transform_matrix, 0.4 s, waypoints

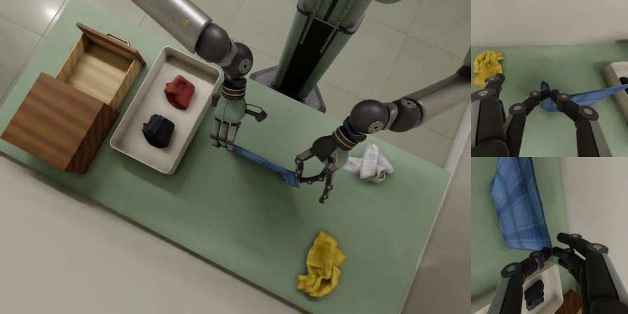R 500 -89 1047, 63 22 -75, 77 -8 63, 0, tips 0 -6 142, 23 21 147, 0 11 144, -23 21 147. L 497 141 1051, 69 -18 -70, -19 -98 6, 0, tips 0 10 145, 23 -78 145, 0 -6 148, -23 -87 142. Base. Camera 622 -5 1783, -12 -6 -99, -46 89 0
right matrix: -0.081 0.774 0.628 0.500 0.972 -0.079 0.222 -0.089 0.221 0.629 -0.746 1.047; gripper: 0.000; thumb: 0.000 -0.006 0.142; index: 0.023 0.021 0.147; middle: 0.000 0.011 0.144; ring: -0.023 0.021 0.147
left matrix: 0.696 -0.191 0.692 0.497 -0.089 -0.980 -0.180 0.141 0.712 0.063 -0.699 1.051; gripper: 0.000; thumb: 0.000 0.010 0.145; index: 0.023 -0.078 0.145; middle: 0.000 -0.006 0.148; ring: -0.023 -0.087 0.142
base: 0.000 0.000 0.000

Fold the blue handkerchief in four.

right matrix: -0.083 0.774 0.628 0.532 0.971 -0.078 0.225 -0.089 0.223 0.629 -0.745 1.039; thumb: 0.000 0.004 0.138; index: 0.023 0.022 0.147; middle: 0.000 -0.004 0.137
left matrix: 0.696 -0.190 0.693 0.528 -0.088 -0.980 -0.180 0.140 0.713 0.064 -0.699 1.043; thumb: 0.000 -0.018 0.128; middle: 0.000 0.036 0.116; ring: -0.023 -0.089 0.139
